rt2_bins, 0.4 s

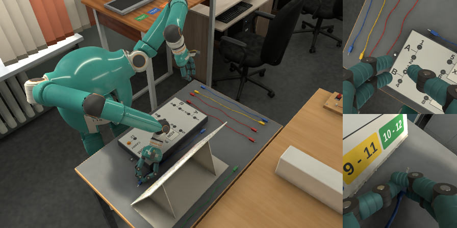R 526 22 24, 44 -66 -61, -57 -73 37, 0, tips 0 -7 143, 12 -2 142, -12 13 147. L 297 393 281, 8 29 -95, 69 -71 -16, 17, tips 0 18 146, 12 -17 147, -12 -17 147. Base. Camera 1216 -145 1109, -64 30 -71, 47 88 -5

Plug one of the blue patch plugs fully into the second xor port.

0 145 85 165 133 131 122 255 128 117 135 128 135 133 128 136 132 128 128 128 128 128 128 221 128 128 128 128 128 128 128 128 128 128 128 128
